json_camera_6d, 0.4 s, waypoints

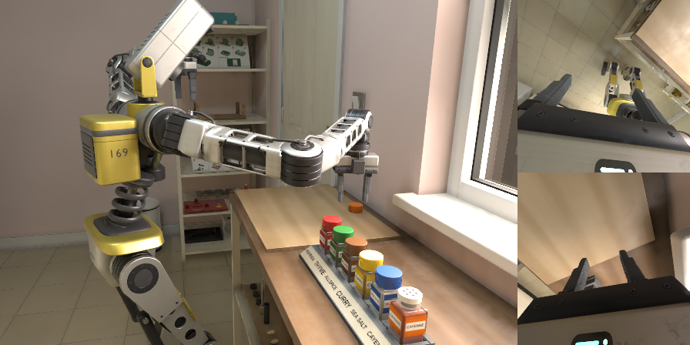R 257 68 1075, -1 97 26, 100 1 -1, 56. L -266 -278 1431, 0 97 25, 58 20 -79, 110. Base. Camera 452, 0 -97 -25
{"right": {"position": [0.257, 0.068, 1.075], "rotation": [0.014, -0.256, 0.967, 1.000, 0.011, -0.012], "gripper": 0.056}, "left": {"position": [-0.266, -0.278, 1.431], "rotation": [0.817, -0.149, 0.557, 0.576, 0.205, -0.791], "gripper": 0.110}, "base": [0.000, 0.000, 0.000]}

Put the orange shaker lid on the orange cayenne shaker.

{"right": {"position": [0.285, 0.069, 1.168], "rotation": [-0.094, -0.256, 0.962, 0.996, -0.027, 0.090], "gripper": 0.056}, "left": {"position": [-0.267, -0.278, 1.431], "rotation": [0.817, -0.149, 0.557, 0.576, 0.204, -0.791], "gripper": 0.110}, "base": [0.000, 0.000, 0.000]}
